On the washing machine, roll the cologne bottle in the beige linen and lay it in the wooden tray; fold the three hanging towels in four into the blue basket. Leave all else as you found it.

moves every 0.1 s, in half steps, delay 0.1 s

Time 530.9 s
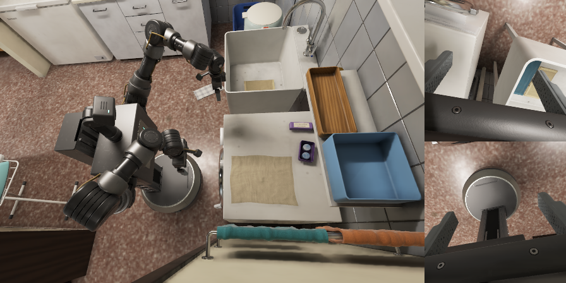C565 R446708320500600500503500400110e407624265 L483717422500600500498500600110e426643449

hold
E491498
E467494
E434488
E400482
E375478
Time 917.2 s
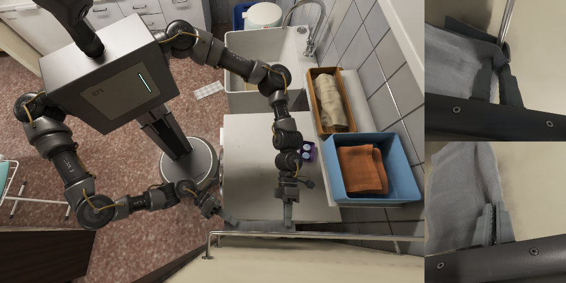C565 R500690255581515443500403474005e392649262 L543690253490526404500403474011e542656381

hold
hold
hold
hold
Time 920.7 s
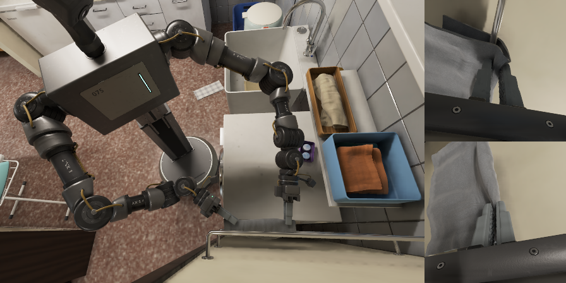C565 R500686256581516443500404473005e392646261 L543686254490527404500404473011e544654383

R500454520504500500500 L500454520504500500500
R500454520504500500500 L500454520506500499500
R500454520506500499500 L499454518
R499452518 L499452518504502500500
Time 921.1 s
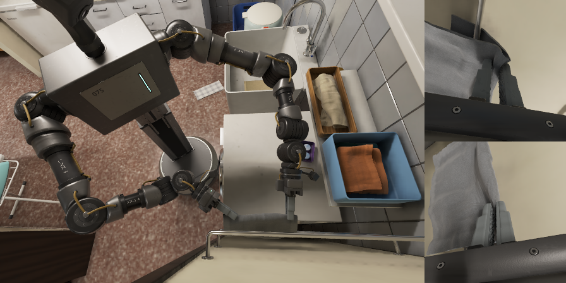C565 R500677260581518444500405470005e391643259 L543678258490530405500405470011e547649387

R499448518506500499500 L499450518504502500500
R500446520 L500446520506500499500
R499448522506500499500 L498446521506500499500
R499450522506500499500 L499448522506500499500
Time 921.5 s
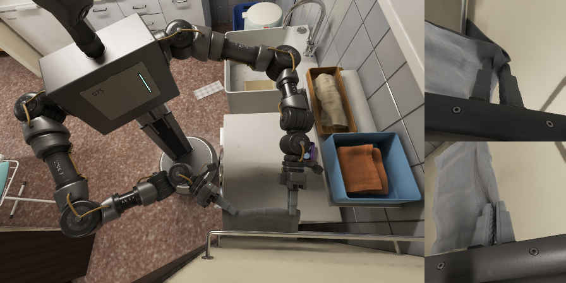C565 R500668263581519444500406466005e389642258 L543669262490533406499406467011e549643390

R499458522506500499500 L499458522504500500500
R500464524504500500500 L501466526504500500500
R500474529504500500500 L502474528505500502500
R502480532504498500500 L502480534506498499500
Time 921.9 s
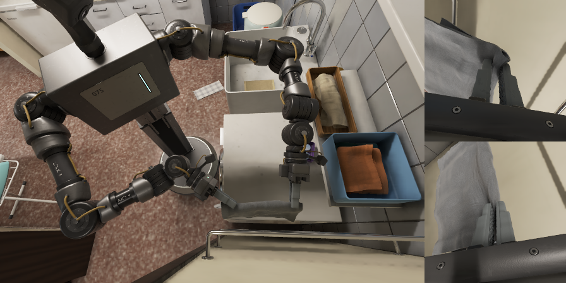C565 R499660268581521445500407463005e388644258 L543660266490536407499407463011e551637393

R503484536504498500500 L502484539504498500500
R503486540504498500500 L503486545504496500500
R503488540504498500500 L504488547504496500500
R505492540505496502500 L505490548506494499500
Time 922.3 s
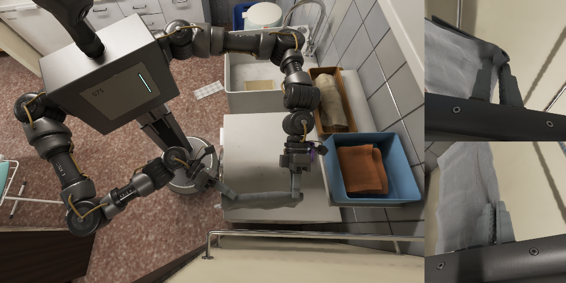C565 R500656274581523447500408460005e391647261 L544657273491540409500408460011e552634400

R507494534507496501500 L505494544506494499500
R506496528507496501500 L504498542507492501500
R506502522507496501500 L506502537507492501500
R508510518507494501500 L508508536507492501500
